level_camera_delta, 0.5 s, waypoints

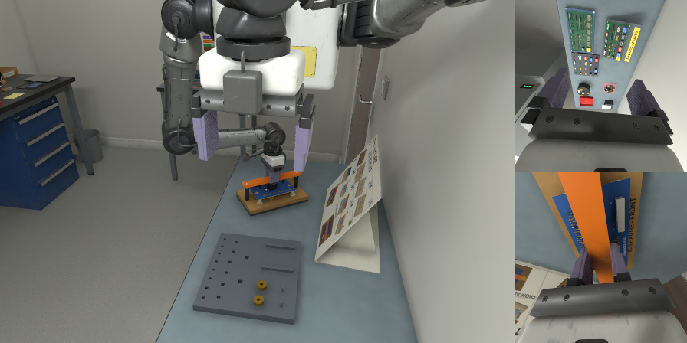R 55 678 1142, 0 100 0, -41 0 91, 29. L -4 173 351, 0 100 0, 97 0 -24, 94. Base. Camera 779, 0 50 87, 100 0 0

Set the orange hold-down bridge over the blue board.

R500512500500500500492 L500500500
